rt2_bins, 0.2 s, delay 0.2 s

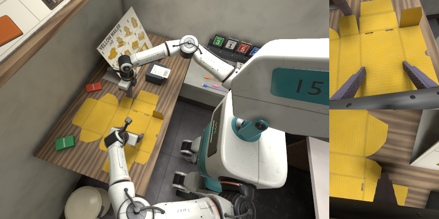R 594 -189 45, 0 4 -100, -3 -100 -4, 0. L 502 18 19, -1 -47 -88, -100 2 0, 108. Base. Camera 318 277 874, 5 -47 -88, -96 -28 9

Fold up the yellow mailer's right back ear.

0 128 141 136 146 127 128 255 128 128 128 128 128 128 40 128 128 128
